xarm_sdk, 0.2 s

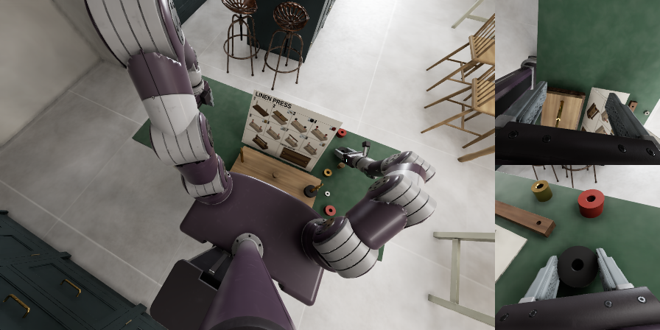R 592 -265 23, 60 43 -67, 58 -82 0, 57. L 306 383 309, 0 0 -100, 100 1 0, 92. Base. Camera -7 25 856, 32 16 -93, 45 -89 0
right.set_servo_cartesian([592.2, -265.5, 22.5, -179.6, -47.6, 35.0])
right.set_gripper_position(518)
left.set_servo_cartesian([306.0, 383.3, 309.4, 179.8, -0.2, 90.8])
left.set_gripper_position(831)
base.move(0.0, 0.0, 0.0)

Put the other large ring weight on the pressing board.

right.set_servo_cartesian([592.1, -265.8, 22.5, -179.5, -47.6, 34.9])
right.set_gripper_position(429)
left.set_servo_cartesian([305.9, 383.3, 309.4, 179.8, -0.2, 90.8])
base.move(-0.1, 0.0, 0.0)
